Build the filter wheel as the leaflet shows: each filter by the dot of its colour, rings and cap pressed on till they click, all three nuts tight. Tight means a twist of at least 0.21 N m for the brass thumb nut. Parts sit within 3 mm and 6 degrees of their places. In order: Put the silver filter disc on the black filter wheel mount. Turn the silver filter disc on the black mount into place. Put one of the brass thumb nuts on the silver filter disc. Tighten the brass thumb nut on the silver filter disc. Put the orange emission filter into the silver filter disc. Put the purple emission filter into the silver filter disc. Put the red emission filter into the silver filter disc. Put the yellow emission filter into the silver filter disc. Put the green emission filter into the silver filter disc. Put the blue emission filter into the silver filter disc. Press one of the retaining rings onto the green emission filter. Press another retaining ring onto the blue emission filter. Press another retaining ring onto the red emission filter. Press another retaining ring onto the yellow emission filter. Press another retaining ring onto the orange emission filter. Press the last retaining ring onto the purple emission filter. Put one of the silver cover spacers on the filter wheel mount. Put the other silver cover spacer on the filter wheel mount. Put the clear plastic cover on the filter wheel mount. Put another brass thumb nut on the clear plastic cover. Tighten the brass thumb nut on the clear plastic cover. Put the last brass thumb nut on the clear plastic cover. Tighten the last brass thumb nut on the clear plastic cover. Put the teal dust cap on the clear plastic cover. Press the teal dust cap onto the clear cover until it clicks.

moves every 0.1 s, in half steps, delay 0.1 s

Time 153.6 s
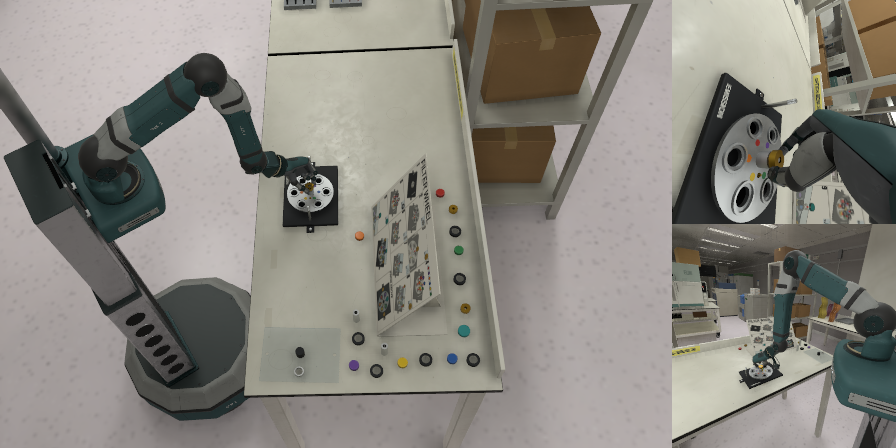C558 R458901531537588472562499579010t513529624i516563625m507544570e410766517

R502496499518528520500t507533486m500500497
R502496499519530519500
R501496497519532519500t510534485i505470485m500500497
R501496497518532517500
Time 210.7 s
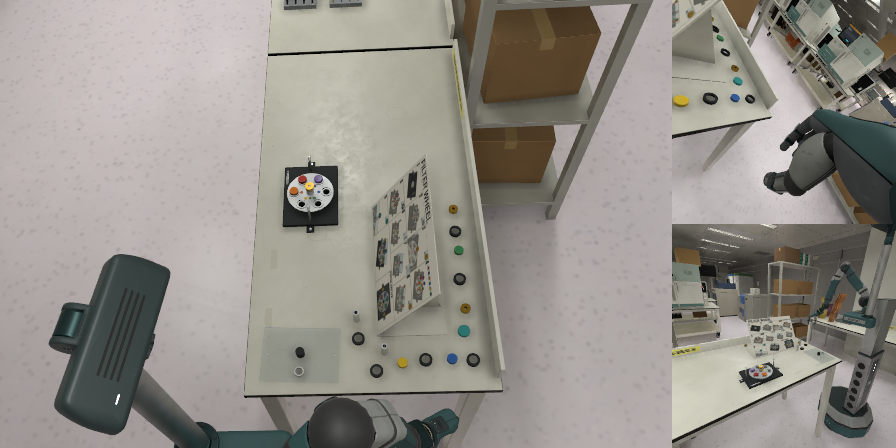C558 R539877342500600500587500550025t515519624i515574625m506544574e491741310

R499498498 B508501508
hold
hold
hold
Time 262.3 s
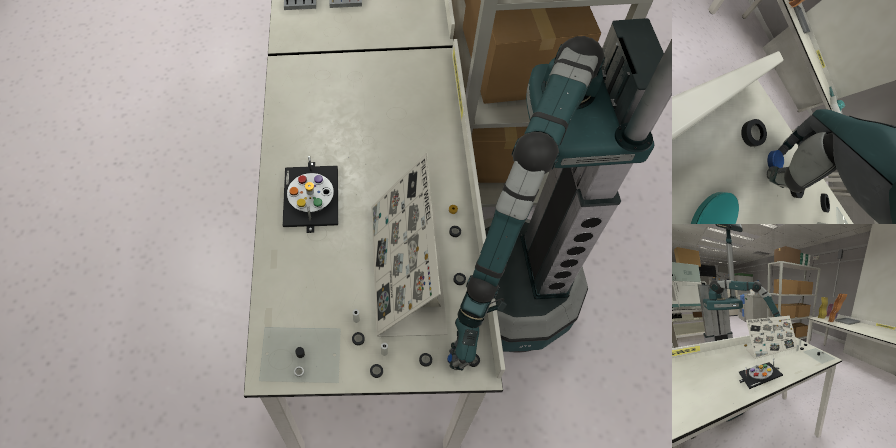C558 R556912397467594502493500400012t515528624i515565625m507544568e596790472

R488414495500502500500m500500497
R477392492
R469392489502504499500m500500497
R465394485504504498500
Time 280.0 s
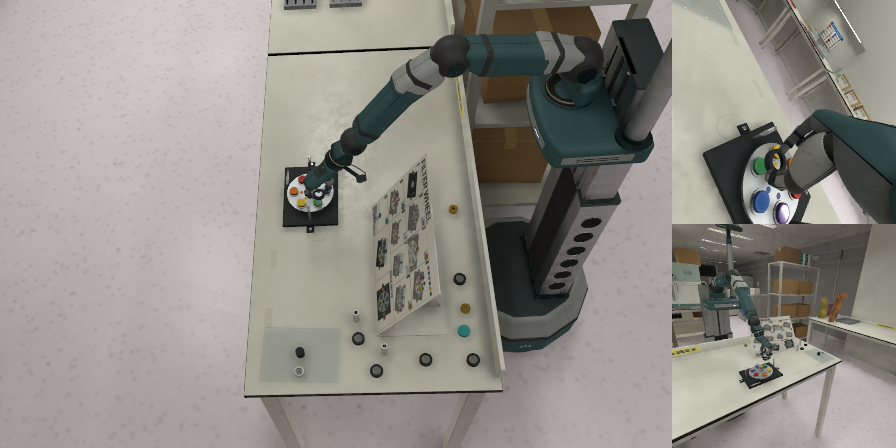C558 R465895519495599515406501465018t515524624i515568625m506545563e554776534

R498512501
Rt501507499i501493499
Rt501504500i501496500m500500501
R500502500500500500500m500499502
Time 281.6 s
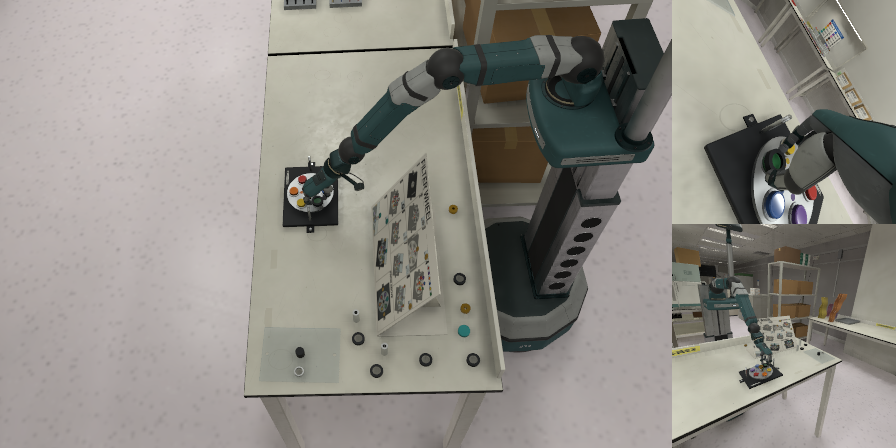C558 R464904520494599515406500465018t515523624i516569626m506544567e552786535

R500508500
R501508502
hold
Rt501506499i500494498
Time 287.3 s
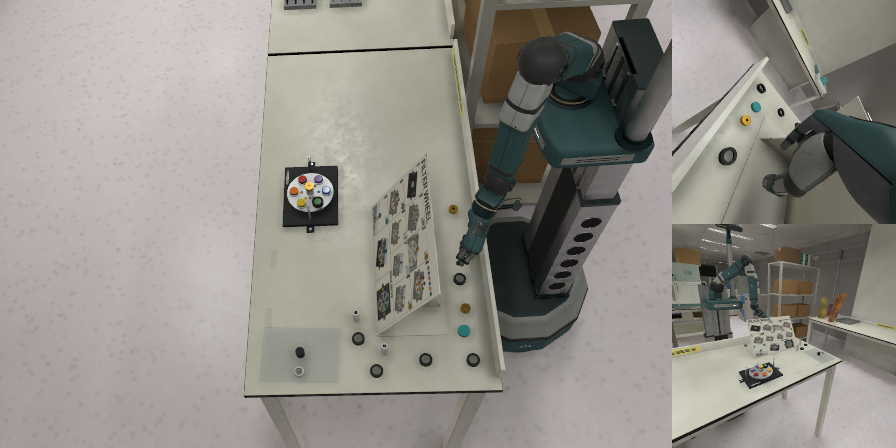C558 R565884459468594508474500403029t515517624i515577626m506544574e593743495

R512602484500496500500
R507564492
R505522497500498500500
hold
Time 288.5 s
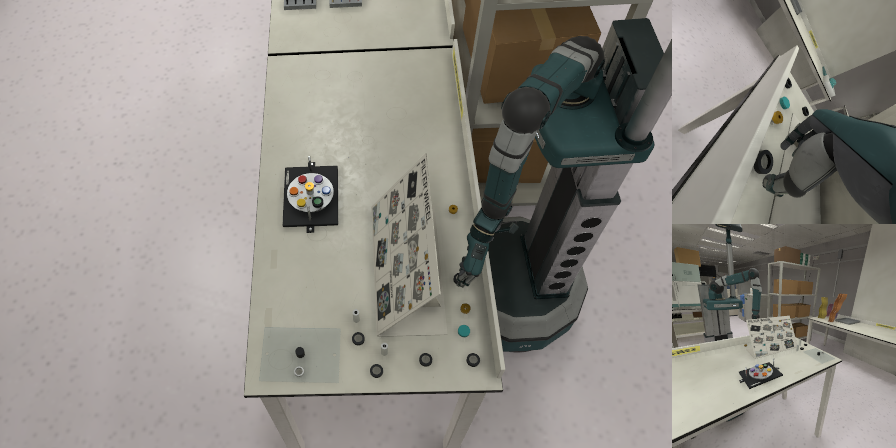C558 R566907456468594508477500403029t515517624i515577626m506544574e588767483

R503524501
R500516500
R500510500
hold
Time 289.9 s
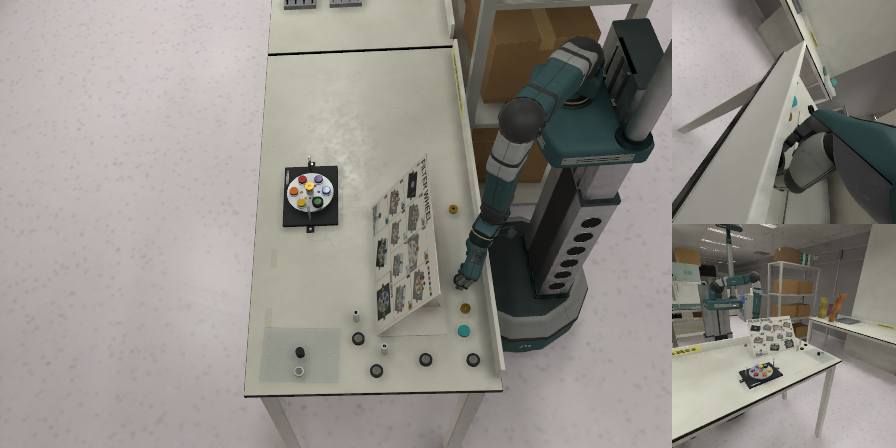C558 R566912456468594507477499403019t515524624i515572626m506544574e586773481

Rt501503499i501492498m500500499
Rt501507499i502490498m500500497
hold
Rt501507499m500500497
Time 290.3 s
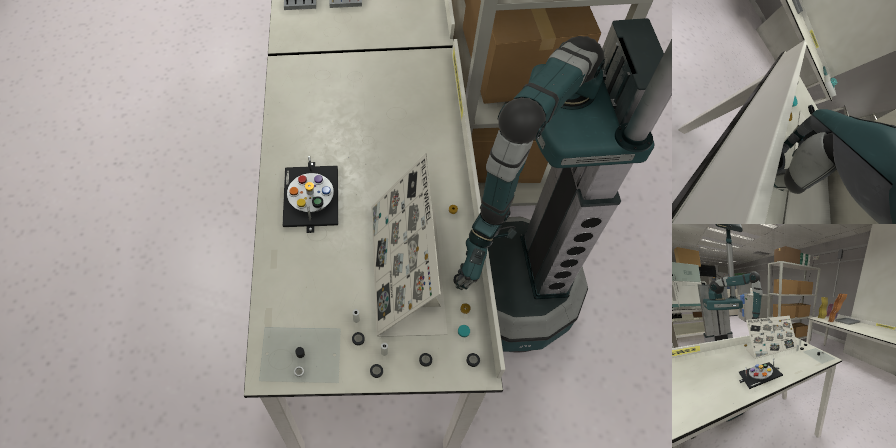C558 R566912456468594507477500403017t515525624i515569626m507544572e586773481

Rm500500497
hold
Rm500500497
R500480504
R499436510500502500500m500500497
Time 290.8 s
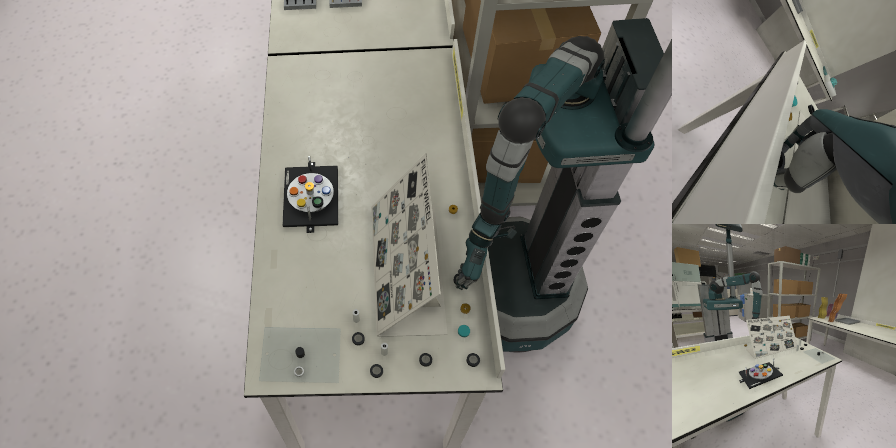C558 R566912456468594507477500403017t515525624i515569626m507544568e586773481

R493400517500504500500i501493499m500500497
R489392526500506500500t500506499i500494499m500500497
R488394532500508500500i500493499m500501498
R486394533500508500500t501507498i501492498
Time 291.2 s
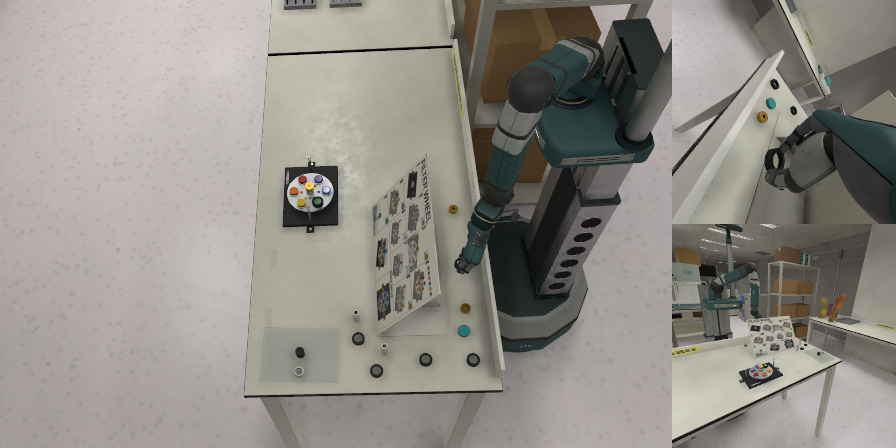C558 R565892460468594508474499403017t515524624i515569626m507544565e589756488

R486392533500508500500t501508498i501491498m500501499
R484392534500508500500m500500499
R485394535500508500500i501492498
R484396534500508500500m500500499
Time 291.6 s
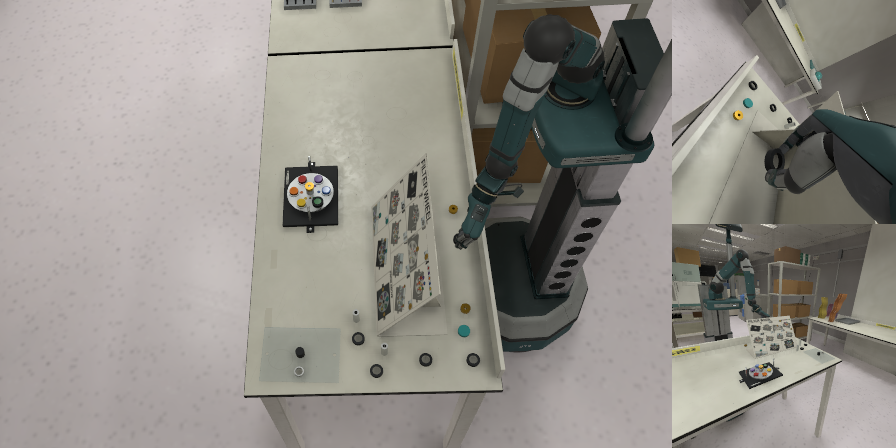C558 R563869466468594509469499405018t515524624i515568626m507545564e596735502

R481396536500510500500
R475396538500512500500
R466402546502514499500
R452412551504518498500
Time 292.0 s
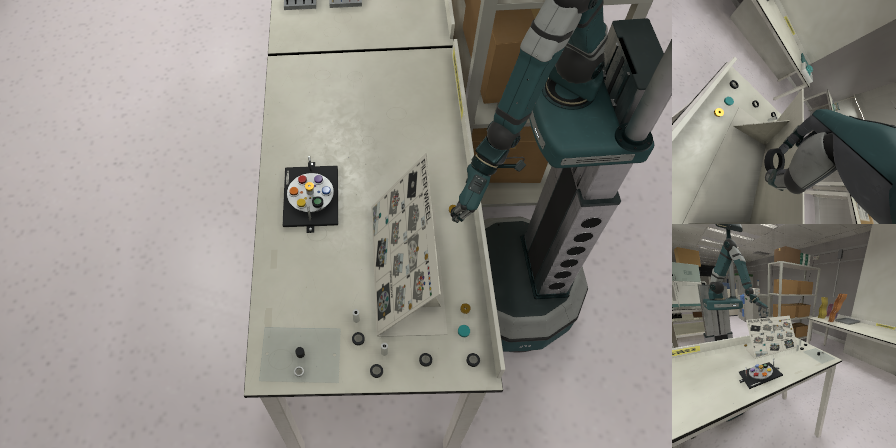C558 R558845475469594512460498408018t515524624i515568625m507545563e612716525

R437434555504522498500
R416462559504526498500
R403492560504526498500
R397516558502526499500
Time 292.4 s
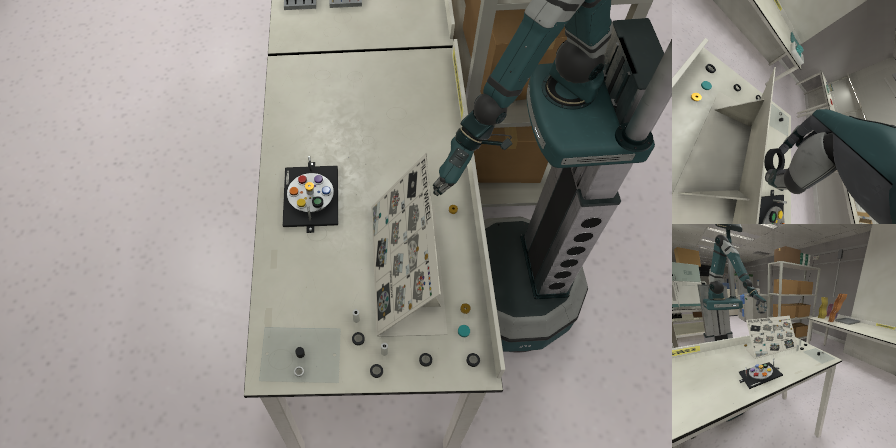C558 R546836485473595517447500415018t515524624i515568625m507545563e616714533

R398534555500524500500
R401544552501522502500
R404552550499518503500
R408558548499518503500
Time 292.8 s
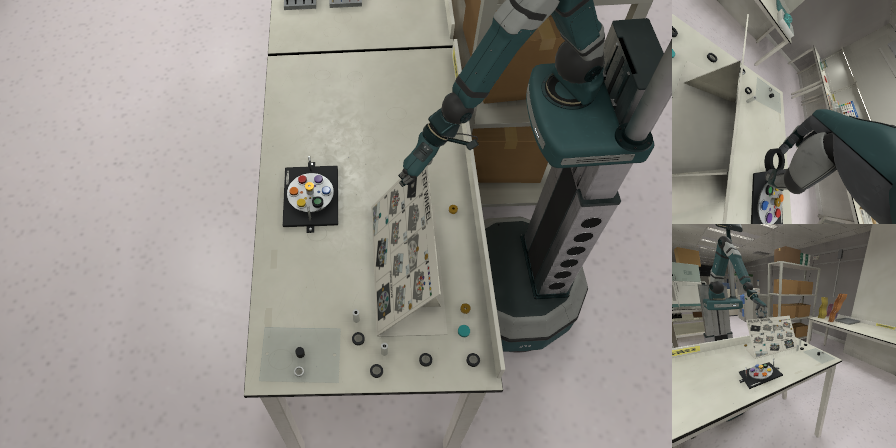C558 R524844497477595522433501426018t515524624i515568625m507545563e598720530

R410564549499516503500
R415568549499516503500
R418572549499514503500
R421574547501514502500
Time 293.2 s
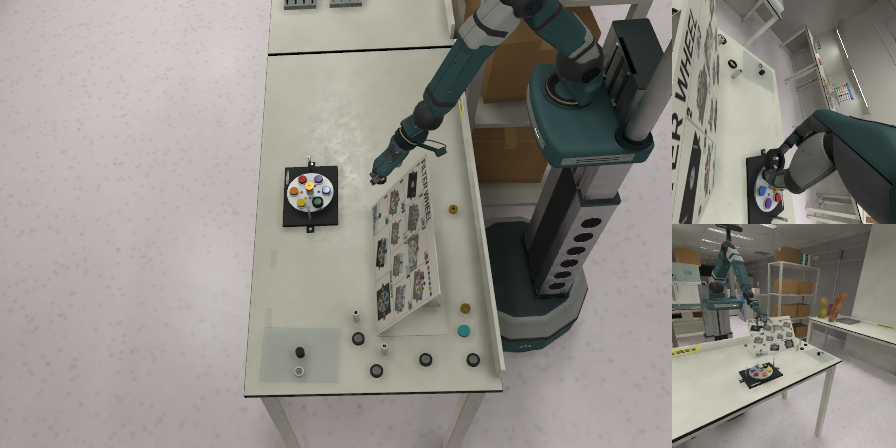C558 R509856506479595524425500433018t515524624i515568625m507545563e586728530

R423576546501514502500
R426578547499512503500
R426578547499512503500
R426578547501512502500
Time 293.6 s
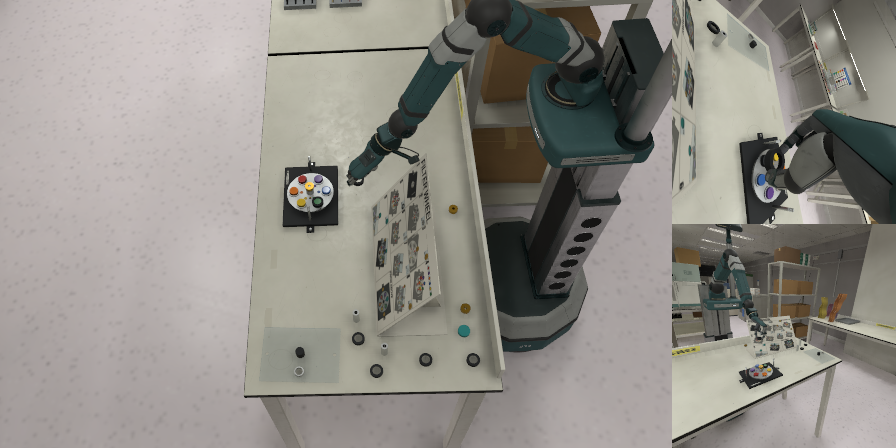C558 R493871515481595526420500441018t515524624i515568625m507545563e570743532

R427578546501510502500
R427580546501510502500
R431580544501510502500
R434584542499510503500
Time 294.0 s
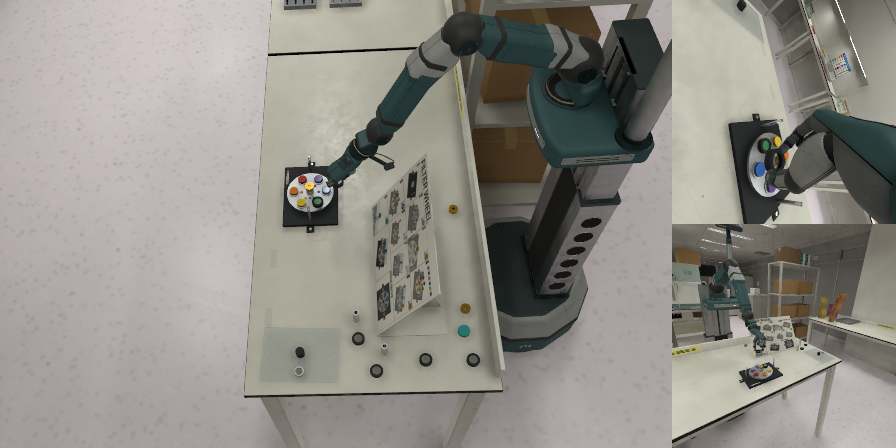C558 R477889526483595528415501448018t515524624i515568625m507545563e557764536

R451568531
R476536515
R495510503
R503502501500500500500t500507499i501494499
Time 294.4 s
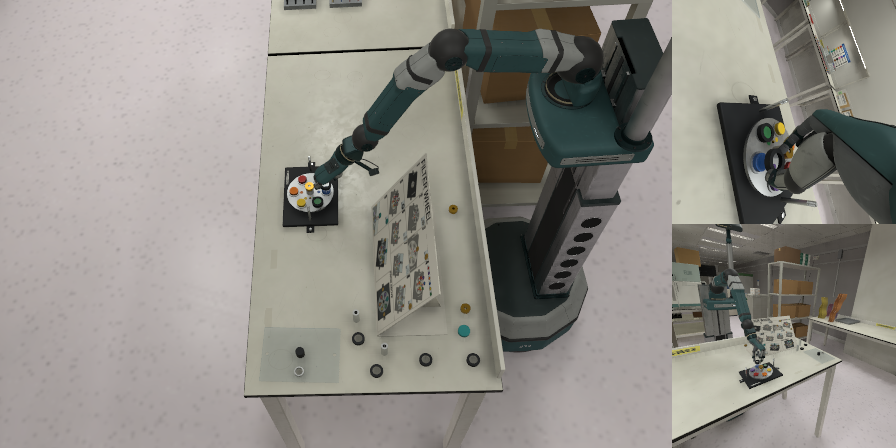C558 R470898530484594529413500450018t515524624i515568625m507545563e553775538

Rt500504499i501496499m500500501
R498502501m500499503
Ri500496499m500499504
hold
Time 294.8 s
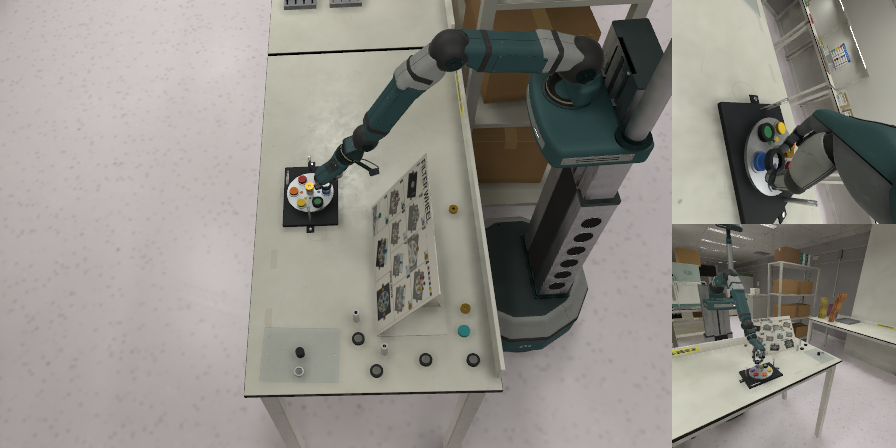C558 R470898531484594529413500450018t515523624i516569625m507544565e553775538

hold
R499510498
R497520499
R497522499
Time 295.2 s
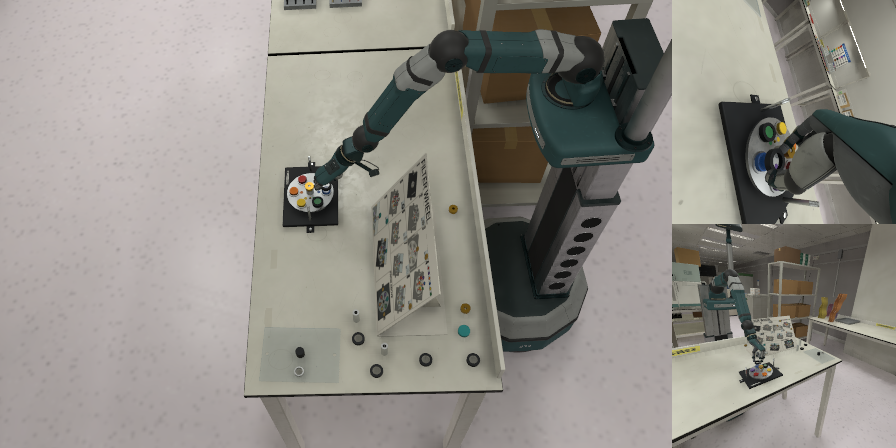C558 R470899530484594529413500450018t515523624i515569625m507544567e553776538

R500520500
R500516500
R500514500
R500512500
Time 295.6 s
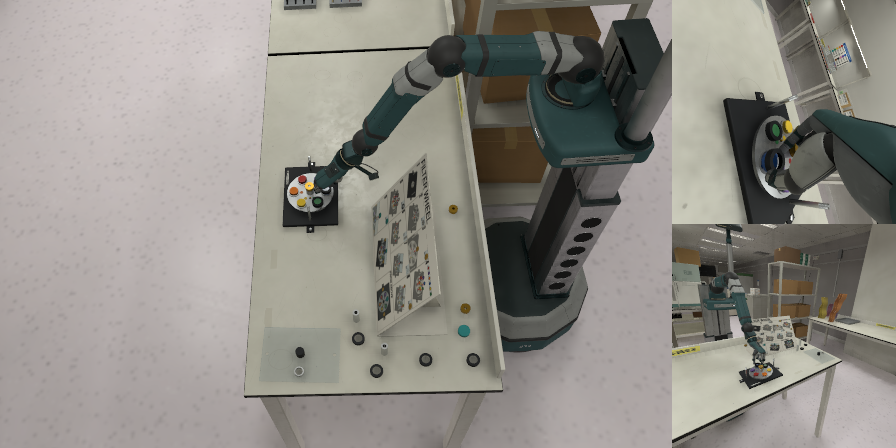C558 R470903530484594529413500450018t515523624i515569625m507544567e552779538

R500512500
R500508500
R500508500
hold
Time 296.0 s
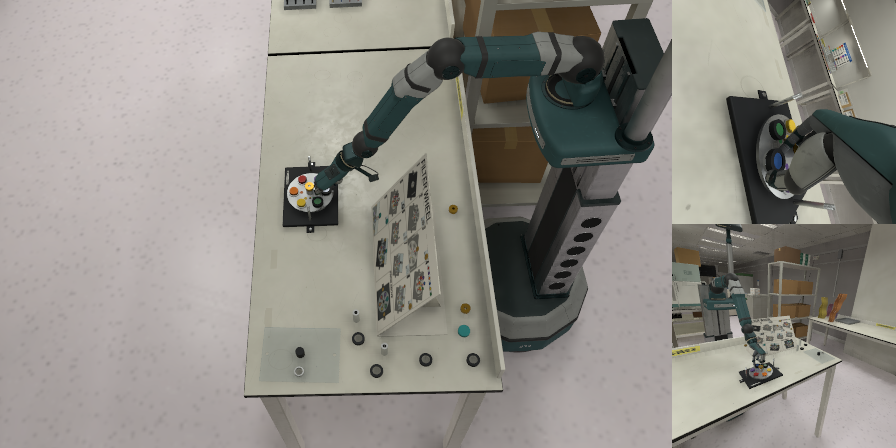C558 R470905530484594529413500450018t514523624i515569625m507544567e552781538

R500504500t501507499m500500501
R500500500t501508499i501495499m499500500
R500498500t501509499i501494499m500500499
Ri501493499m500501498
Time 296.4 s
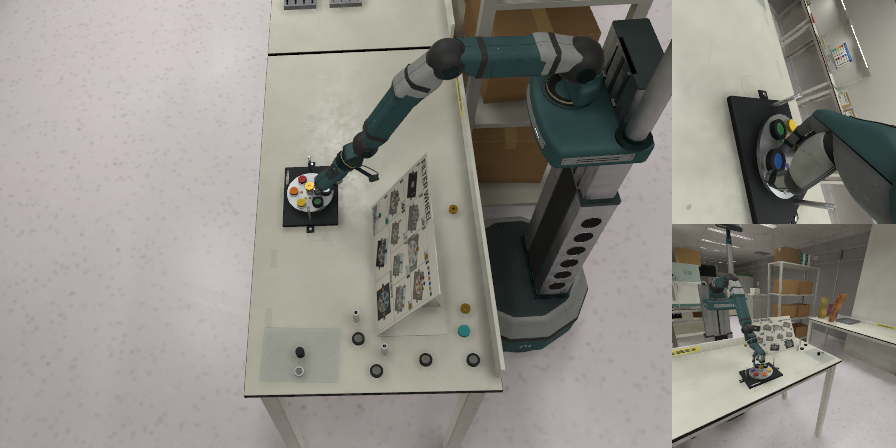C558 R470905530484594529413500450018t514523624i515568625m506544567e552781538

Ri501494499m500501498
Rt501505499i500496499
Rt501504499m500499501
Rt501503500i500497500m500499501
Rt500501500i500499500m500500501
Rt500499500i501501500m500501499
R500500500t500497500i501503500
Rt500497500i500504500
hold
Rt500499500m500499503
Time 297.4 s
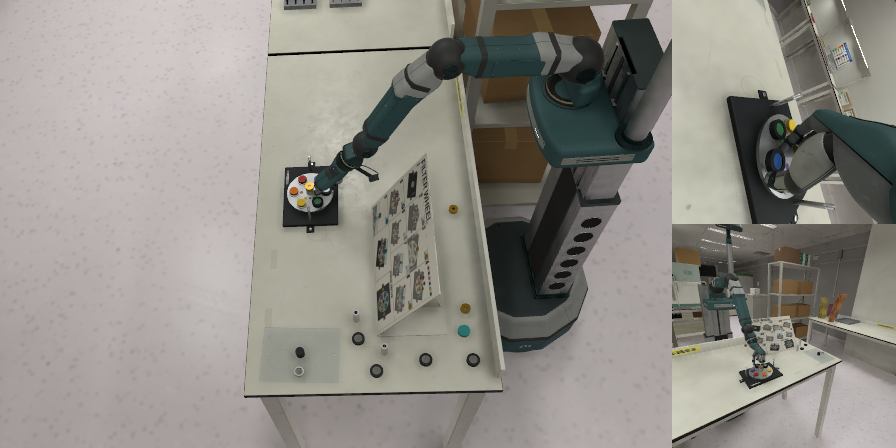C558 R470905530484594529413500450023t514520624i516571626m506545565e552781538

Ri500501500m500499505
Rt501500500m500499507
Rm500500506
Rm500500504
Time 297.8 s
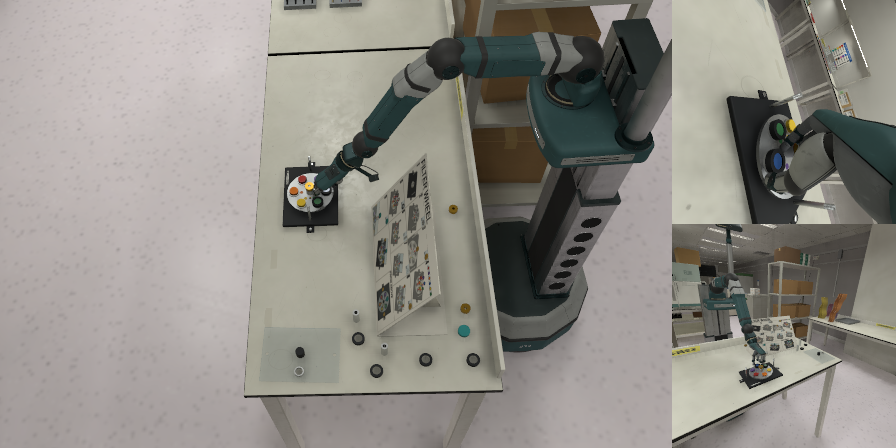C558 R470905530484594529413500450024t515520624i515573626m506544571e552781538

hold
Rm500500501
R503494496m500500501
R512462484500498500500
R526428468500494500500i500501500
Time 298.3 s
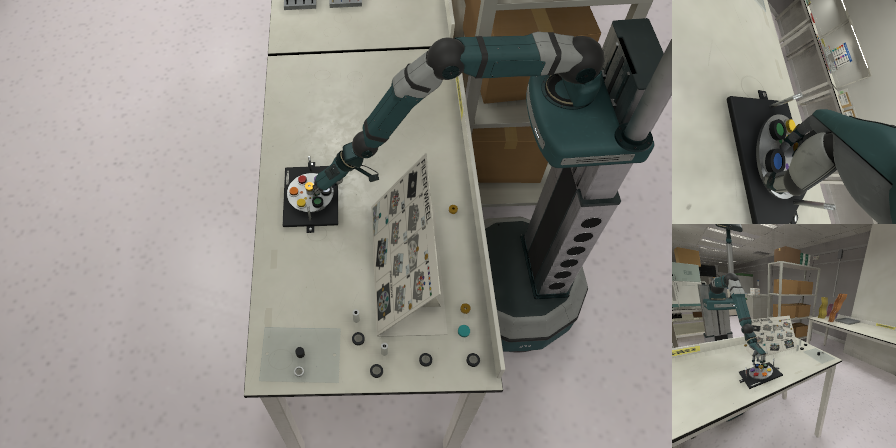C558 R470905530484594528413500450024t515520624i515574626m506544574e552781538

R543418449500490500500
R554426436500486500500t500499500
R558434427500486500500
R559434425499484498500i500501500
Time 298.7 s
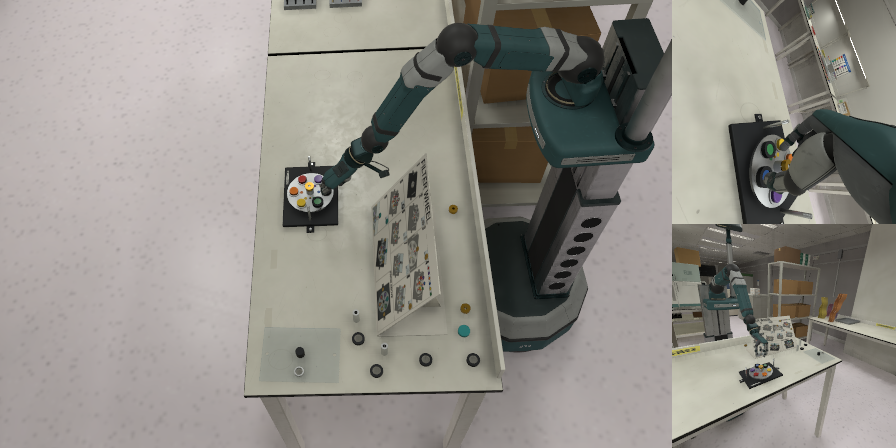C558 R479888518481594527418499443025t515519624i515575626m506544574e559761532

R559434425501484497500t500499500
R559434425501484497500
R559434425499484498500
R559434425500484500500t500499500
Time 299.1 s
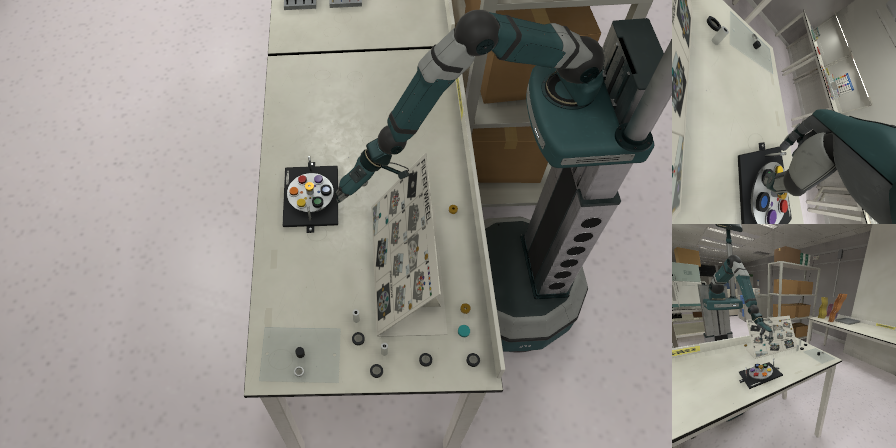C558 R490876505478594525424500435026t515519624i515575626m506544574e566750527

R561434424500482500500
R561434424501482497500t500499500i500501500
R561434424501482497500
R561436424499482498500t500499500
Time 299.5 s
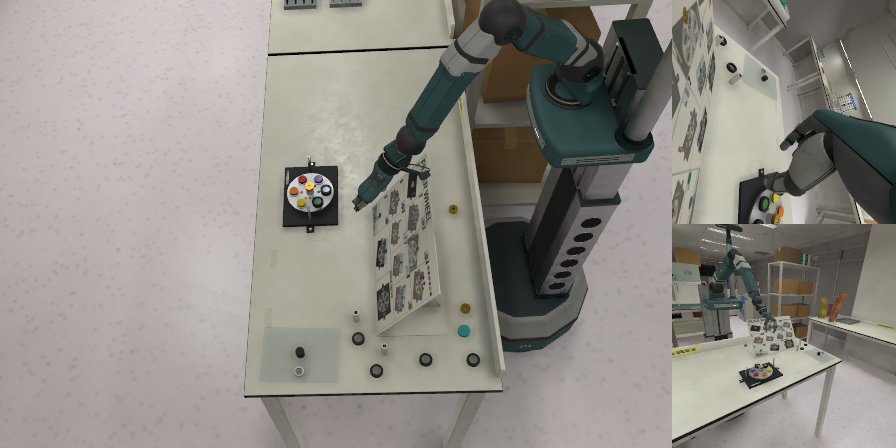C558 R502862489475594522432500426027t515518624i515576626m506544574e577738522

R563440423500480500500
R564442422500480500500t500499500i500501500
R565444419499480498500
R567448418501480497500
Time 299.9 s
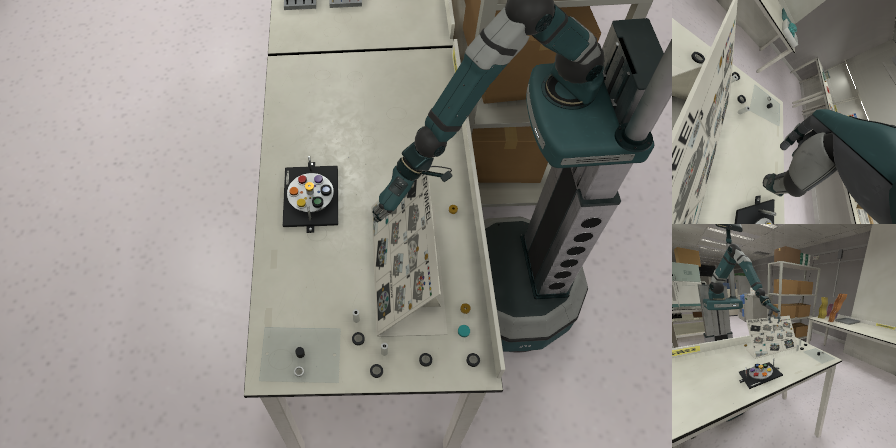C558 R514849473472594519443500417028t515517624i515576626m506544574e589730519

R571456416501478497500
R572464415501478497500
R575478412501478497500
R577488411501478497500
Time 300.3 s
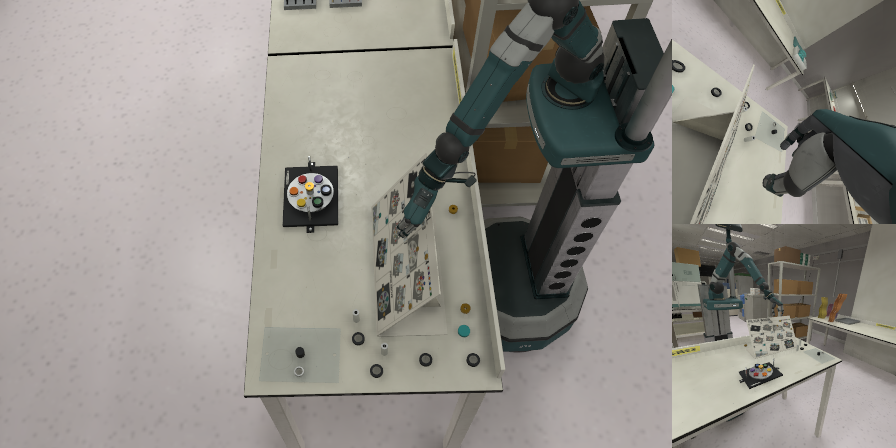C558 R528839456471594515457501410029t515517624i515577626m506544574e599725516

R578496410500476500500
R579500411500476500500
R579504411499478498500
R577512411497480499500
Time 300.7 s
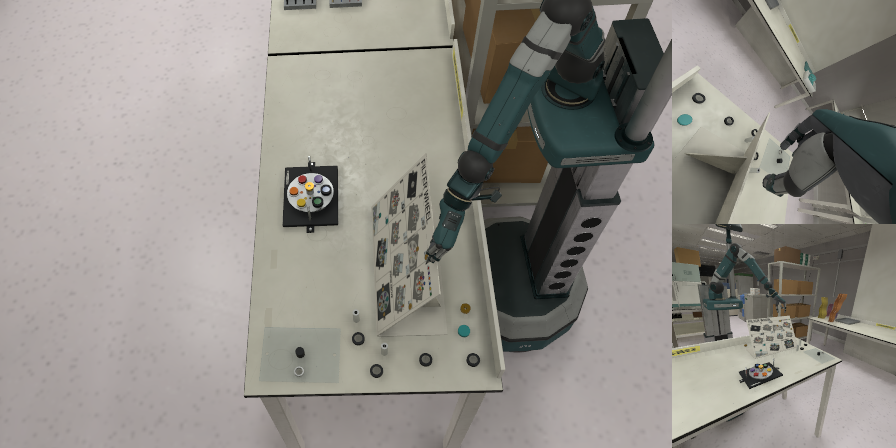C558 R543838438469594511473502404029t515517624i515577626m506544574e604725510

R566534416498482501500
R559560425498484501500
R549582435498486501500
R539592442498488501500
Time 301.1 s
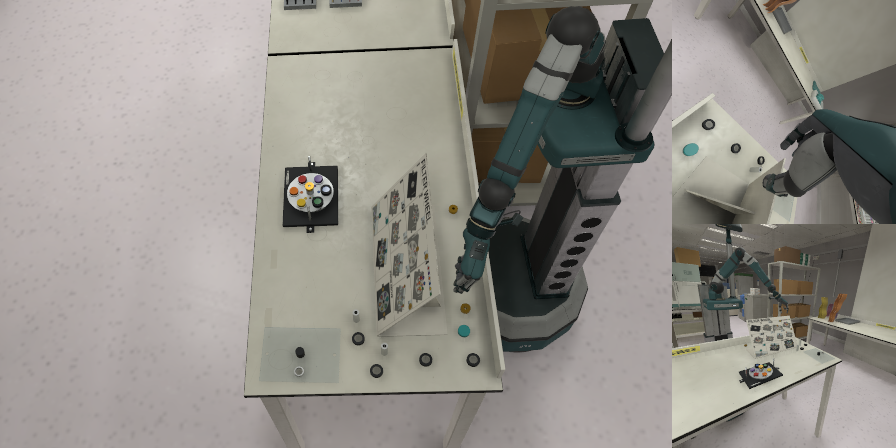C558 R556845420468595506486502401029t515517624i515577626m506544574e606731500

R534600450498490501500
R530604454497492499500
R525606459497494499500
R524606460498494501500
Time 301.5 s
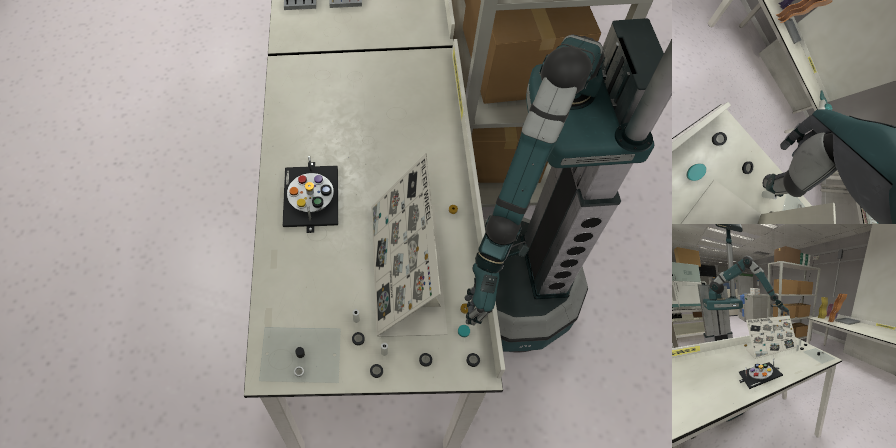C558 R563865409467594503493501400029t515517624i515577626m506544574e604745486

R523606463498494501500
R523606463498494501500
R521606463498494501500
R520600469498494501500
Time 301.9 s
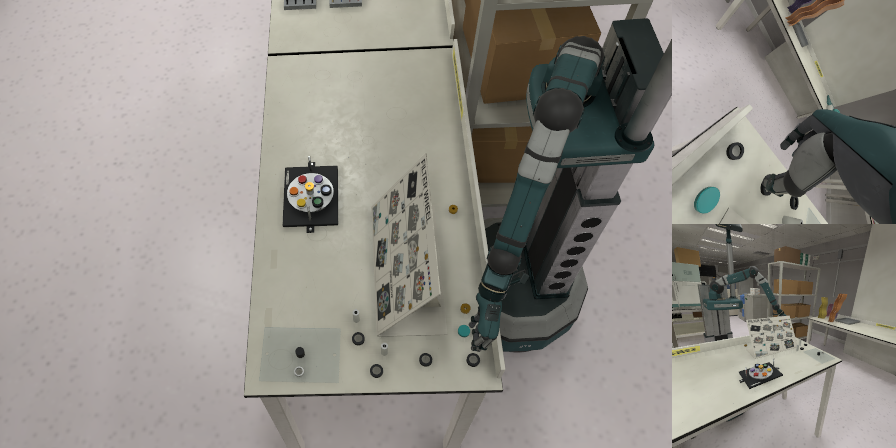C558 R567887401467595501498501400029t515517624i515577626m506544574e602764475

R513564482
R503524494
R500502500
hold
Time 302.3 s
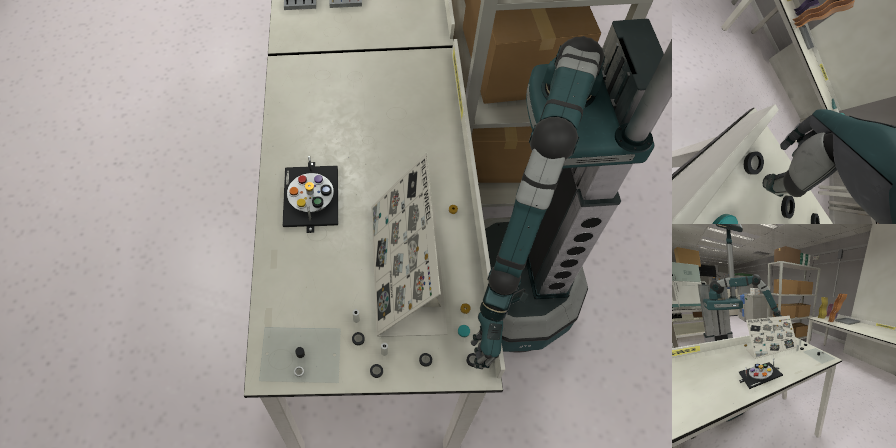C558 R570901396467594500501500400029t515517624i515577626m506544574e603777471

hold
hold
hold
R501526502
